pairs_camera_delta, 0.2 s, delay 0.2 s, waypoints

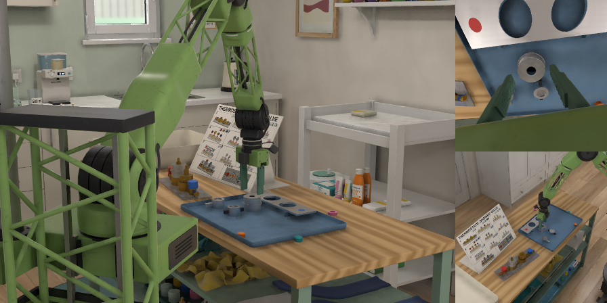R 79 124 2167, 1 98 20, 63 16 -76, 68. Base. Camera 628, 0 -98 -20

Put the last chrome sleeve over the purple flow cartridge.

position x=+1 y=+17 z=+3 rotation rx=-0.3 ry=+0.3 rz=+0.4 | base forward=+0 left=+0 turn_left=+0.0
